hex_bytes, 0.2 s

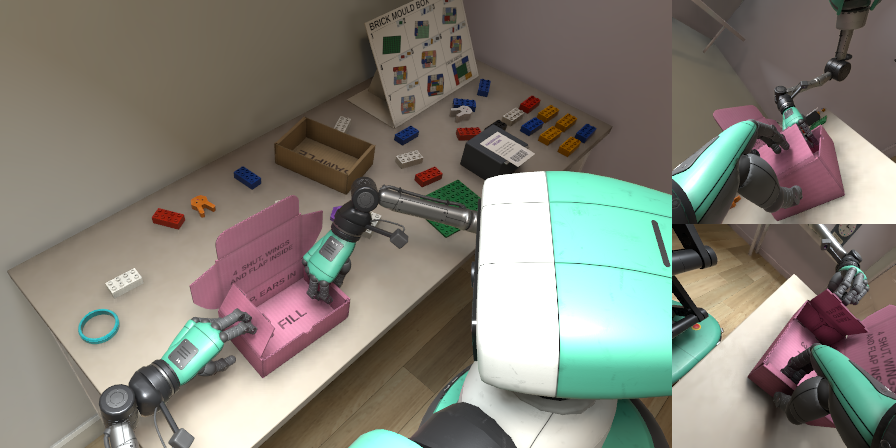R 37 910 670, 4 100 5, -68 7 -73, 3, tips 15 38 123, 22 57 125, 4 55 123, -10 43 55, -22 42 51. L -123 860 519, 48 69 55, -45 73 -52, 54, tips 15 -13 124, 23 -80 125, 6 -83 125, -10 -40 66, -21 -39 60. Base. Camera 945, 4 73 69, 100 -5 0

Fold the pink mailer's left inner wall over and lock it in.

800800800800800800FFF8008008008008008008008008008008008008008008007EA7A88CA78B89889374B8017FE8007FF8218008007EA802800800800800800800800800800
